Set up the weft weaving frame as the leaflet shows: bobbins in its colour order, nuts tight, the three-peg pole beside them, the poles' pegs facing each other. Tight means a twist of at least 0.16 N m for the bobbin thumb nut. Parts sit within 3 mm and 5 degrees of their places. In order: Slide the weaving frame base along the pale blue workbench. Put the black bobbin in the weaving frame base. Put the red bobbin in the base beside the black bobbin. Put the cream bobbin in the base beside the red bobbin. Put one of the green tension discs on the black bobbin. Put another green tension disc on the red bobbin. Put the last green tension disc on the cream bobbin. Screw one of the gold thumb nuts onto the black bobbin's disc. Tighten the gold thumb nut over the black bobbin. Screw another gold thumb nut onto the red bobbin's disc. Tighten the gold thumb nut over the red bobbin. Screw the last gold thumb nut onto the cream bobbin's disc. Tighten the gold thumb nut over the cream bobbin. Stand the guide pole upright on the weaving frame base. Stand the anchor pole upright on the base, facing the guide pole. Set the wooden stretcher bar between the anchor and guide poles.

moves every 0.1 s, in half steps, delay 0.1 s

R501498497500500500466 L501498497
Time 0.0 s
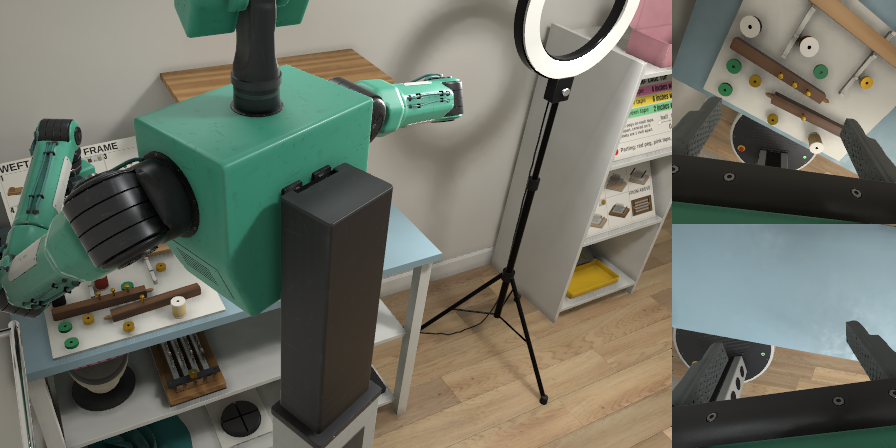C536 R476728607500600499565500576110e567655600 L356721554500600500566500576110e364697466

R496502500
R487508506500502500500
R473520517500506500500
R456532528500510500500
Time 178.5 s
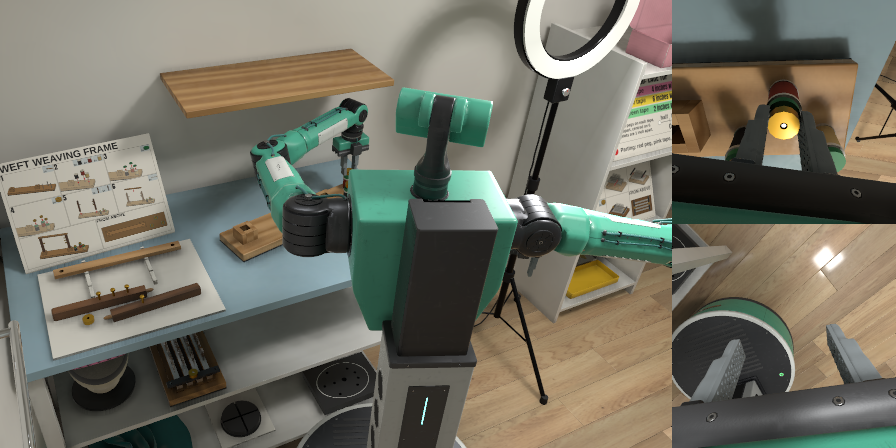C536 R641790605500600500600500491076e713718549 L520766696500600500591500541026e463715622

L498498496500610500500
L498498496500612500500e503490501
L498498496502612499500
L496498497502612499500
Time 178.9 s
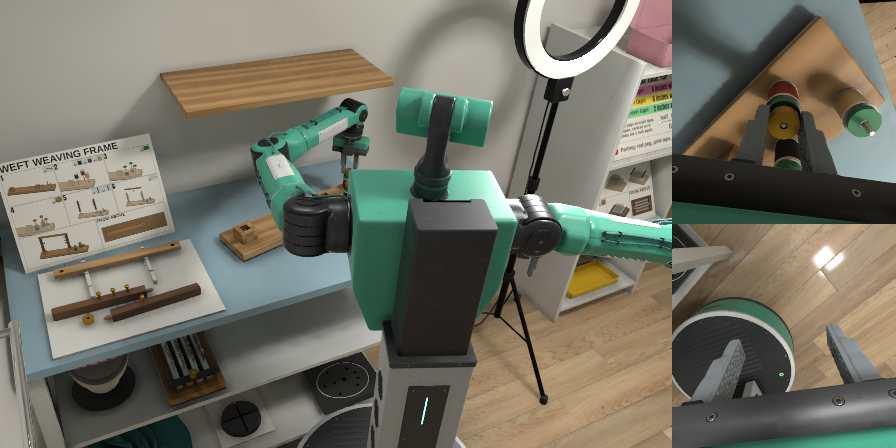C536 R641790605500600500600500491076e713718549 L520766696500600500594500466026e463713622

L496498497501612502500
L496498497501610502500e503492501
L496498497500610500500
L495498498501612502500
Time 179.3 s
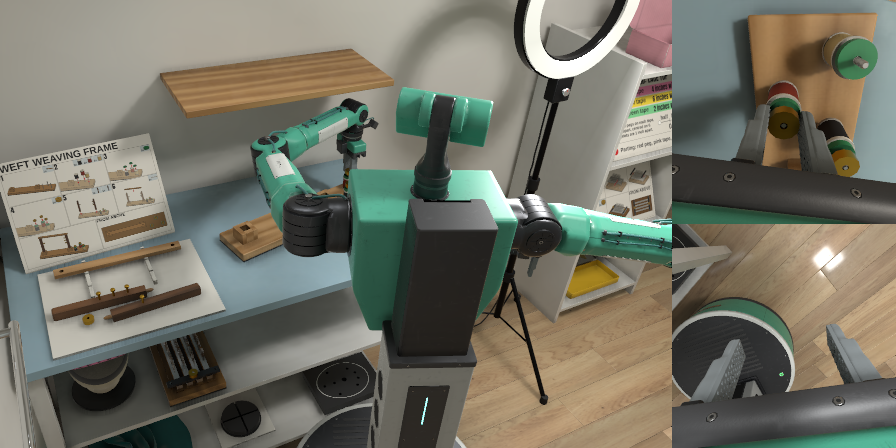C536 R641790605500600500600500491076e713718548 L520766696500600500540500408026e462712622

L495498498503610501500e501492502
L495498498502610499500
L496498500503610501500
L496498500503610501500e504492503
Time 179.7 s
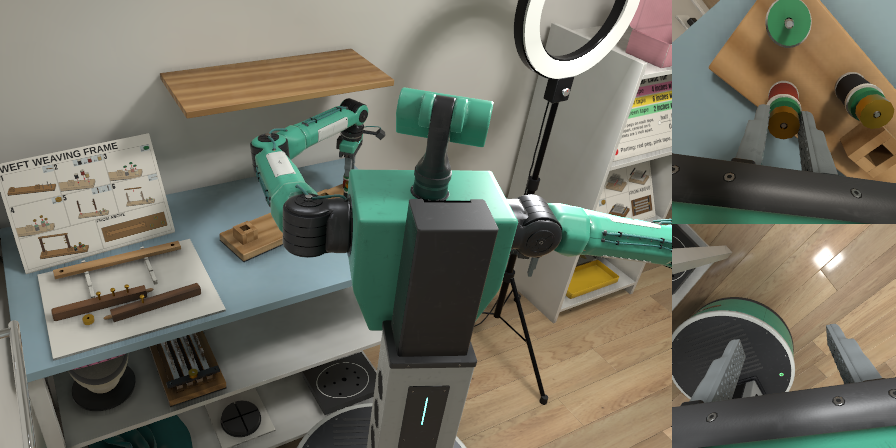C536 R641790605500600500600500491076e713718549 L520766695500600500460500408026e462710622

L496498500503610501500
L496498500502610499500
L496498500502612499500
L496498502502610499500e506494504
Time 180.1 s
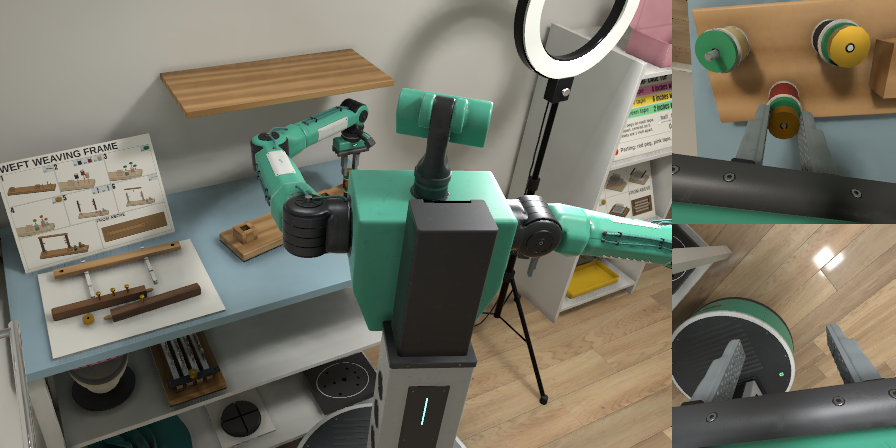C536 R641790605500600500600500491076e713718549 L520767695500600500406500465026e462709622

L498498501502594499500
L498498501502576499500
L498498501502544499500
L498498501502516499500
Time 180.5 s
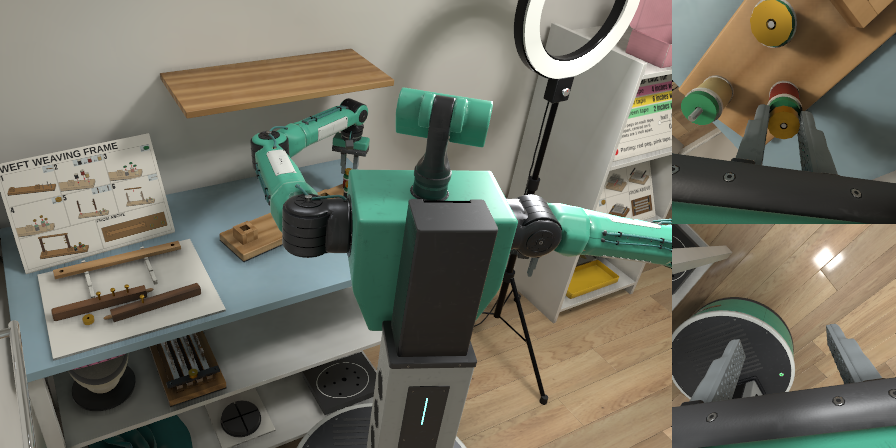C536 R640790605500600500600500491076e713718549 L520767695500600499406500533026e462709622

hold
hold
L499498498500500500500
hold
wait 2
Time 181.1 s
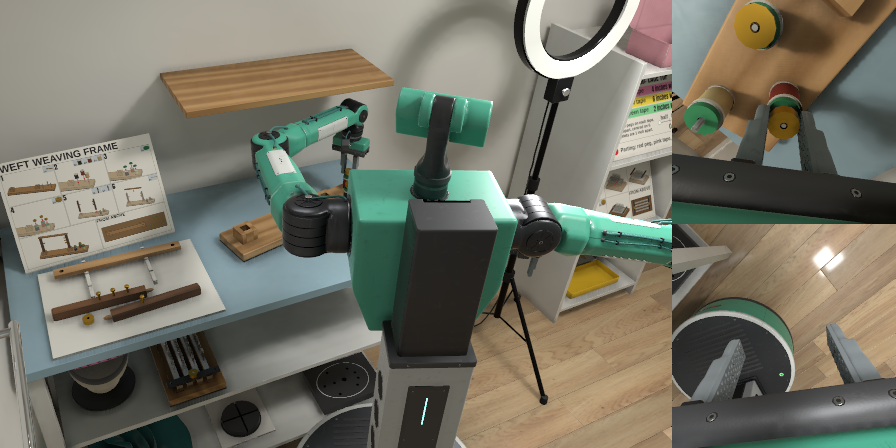C536 R641790605500600500600500491076e713718549 L520767695500600499409500541026e462709622

L499498498500500500512
hold
hold
hold
L496498497502496499500
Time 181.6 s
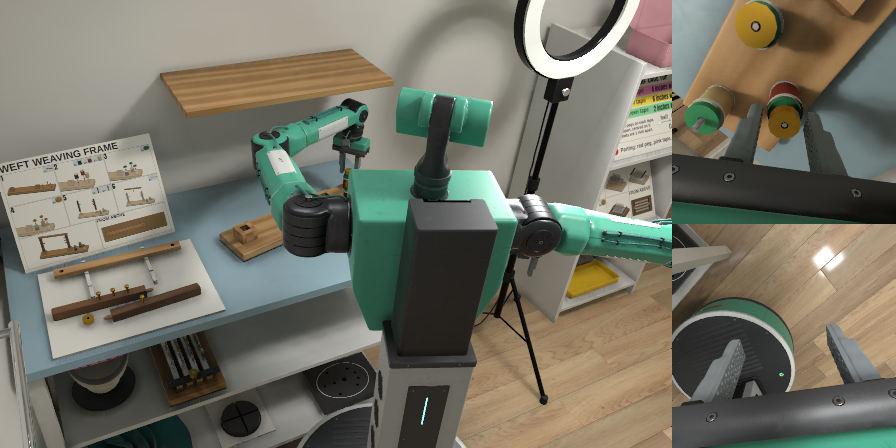C536 R641790605500600500600500491076e713718549 L520767695499600499409500541038e462709622

L497498499502474499500
L497498499502446499500
L500498500500420500500
L499498498500400500500e504502500
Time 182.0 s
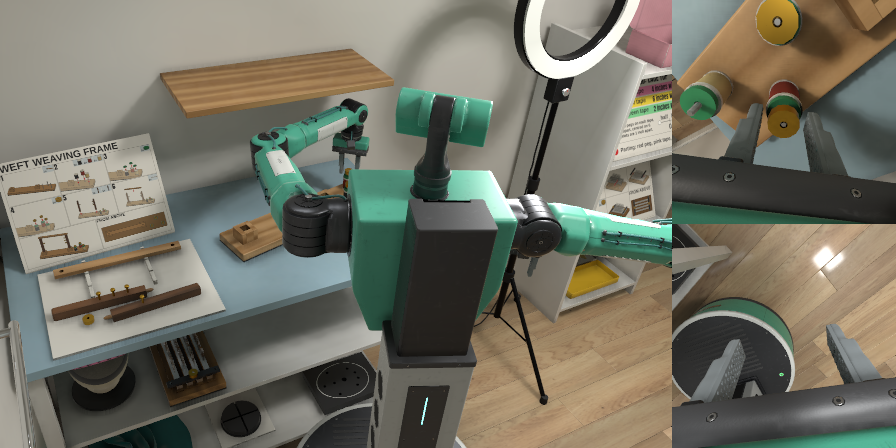C536 R641790605500600500600500491076e713718549 L520767695500600500403500522038e462709622

L499500498500392500500
L496498497500390500500
L498498496499390498500
L499498498500388500500e507506501
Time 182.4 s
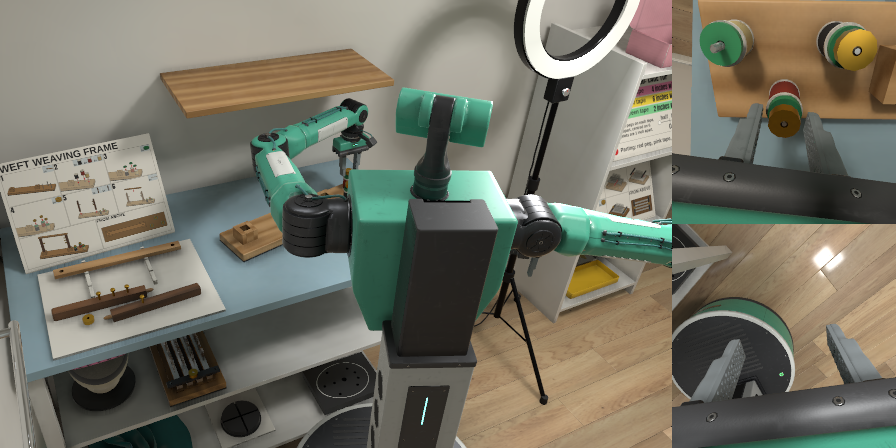C536 R641790605500600500600500491076e713718549 L520767696500600500414500449038e462710622

L499500498500388500500
L499498498500390500500e504502500
L496498497499390498500
L496496497499390498500
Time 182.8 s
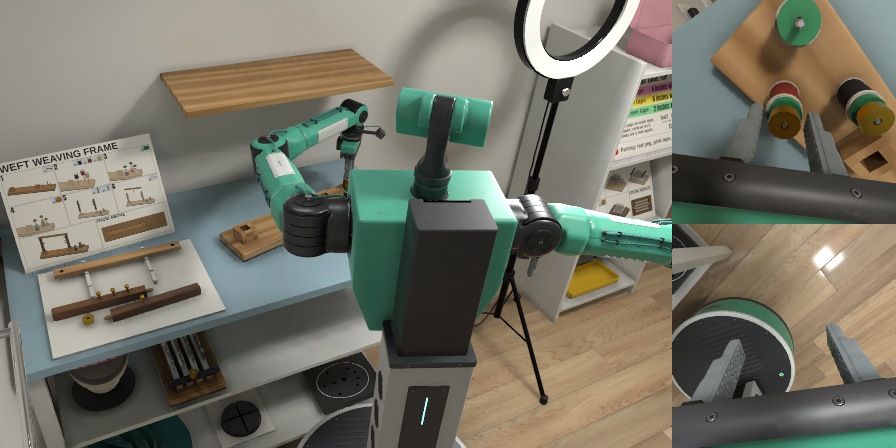C536 R641790605500600500600500491076e713718549 L520767696500600500488500401038e462712622

L498498496500388500500e508506503
L499498498500388500500
L499498498500390500500
L498500496499390498500e505506502
